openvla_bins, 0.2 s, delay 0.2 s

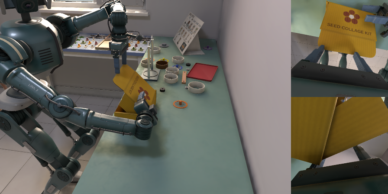R 10 23 1029, 8 -46 89, -52 -78 -35, 82. L -111 -140 1059, -1 86 52, -21 50 -84, 94. Base. Camera 1415, 0 -86 -51

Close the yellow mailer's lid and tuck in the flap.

126 129 129 122 130 116 191 124 146 141 123 139 109 217 128 128 128
